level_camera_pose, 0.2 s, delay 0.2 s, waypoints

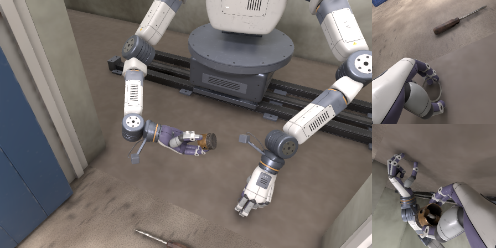R 53 578 556, 89 -38 -24, 43 89 18, 42, tips 15 18 124, 24 74 125, 6 76 126, -10 43 56, -22 41 51. L 182 730 447, -23 97 8, 37 1 93, 42, tips 15 -18 124, 24 -74 125, 6 -76 124, -10 -42 59, -21 -40 54. Base. Camera 746, 0 67 74, 100 -1 0
R513644389589462476543589518042t500500500i500500500m500500500r500500500l500500500 L545683362477597508537501593042t500500500i500500500m500500500r500500500l500500500 B500500500

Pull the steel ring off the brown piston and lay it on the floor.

R513644389589462476543588518028t503523495i499488498m500489497l501499501 L546683362478597509537500593032t501495500i500505500m500505500 B500500501
